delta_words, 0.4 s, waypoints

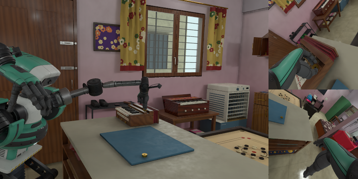R -308 148 617, 0 100 0, 99 0 -11, 96, tips 15 -12 123, 21 106 124, 4 106 125, -13 107 122, -28 104 102. L 84 337 1513, 1 100 0, 5 0 -100, 15, tips 14 -30 124, 24 -60 125, 7 -61 125, -10 -41 63, -21 -40 56. Base. Camera 466, 0 13 99, 100 -2 0

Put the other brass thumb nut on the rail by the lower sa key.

R right 0 L up 13 near 1 open 17t501507500i500490500m500492500r500500504l500501503 B500500500
